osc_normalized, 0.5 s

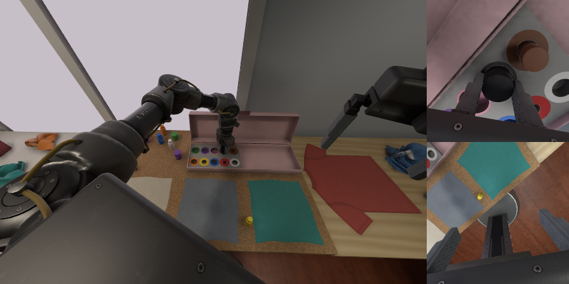R 371 -109 1280, 0 0 -100, 0 -100 0, 110. L 604 249 846, 0 0 -100, -52 -85 0, 39. Base. Head 30 47. Camera 119 40 1463, 59 34 -73, 50 -87 0

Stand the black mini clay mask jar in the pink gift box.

[0.000, 0.000, 0.000, 0.000, 0.000, 0.000, -1.00, -0.001, -0.001, -0.019, -0.006, -0.003, 0.000, 0.41, 0.000, 0.000, 0.000, 0.000, 0.000]
